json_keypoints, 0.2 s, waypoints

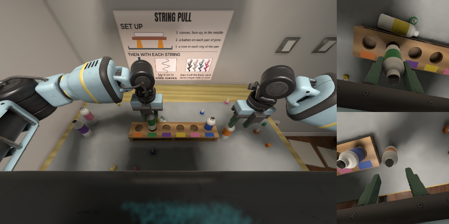R 384 -290 1017, 0 1 -100, -1 -100 -1, 51. L 425 78 1010, 1 0 -100, 0 -100 0, 38. Base. Head 0 50. Camera 128 0 1407, 64 0 -77, 0 -100 0
{"right": {"points": [383.7, -290.4, 1136.7, 384.1, -254.0, 1016.9, 383.6, -325.0, 1016.4]}, "left": {"points": [423.9, 77.9, 1130.4, 424.7, 49.3, 1010.3, 424.7, 107.2, 1010.5]}, "base": [0.0, 0.0, 0.000], "head": [0.001, 0.879]}

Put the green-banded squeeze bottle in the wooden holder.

{"right": {"points": [383.7, -290.5, 1136.6, 384.2, -254.0, 1016.8, 383.6, -325.1, 1016.3]}, "left": {"points": [426.1, 78.9, 1122.5, 426.9, 52.8, 1002.4, 426.8, 105.8, 1002.6]}}
